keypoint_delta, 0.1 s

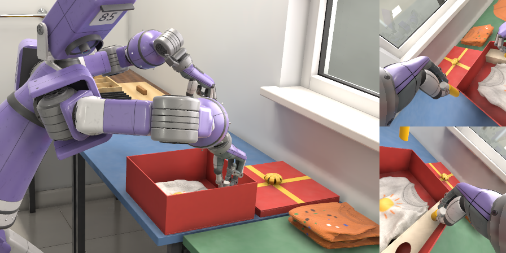R 133 648 1479, 0 100 0, 69 0 73, 14, tips 15 30 124, 24 59 125, 7 59 125, -10 43 56. L 62 524 1746, 0 100 0, -100 0 -5, 14, tips 16 -30 125, 25 -57 126, 7 -60 125, -10 -43 56. Base. Camera 753, 2 32 95, 100 -6 0

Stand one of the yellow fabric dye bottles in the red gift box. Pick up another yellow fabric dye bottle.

R500506500510500510490500490t501517495i498491497m499492497r500500500 L500500500514500500487500499t503482494i497512495m500506497r500500500 B500500500
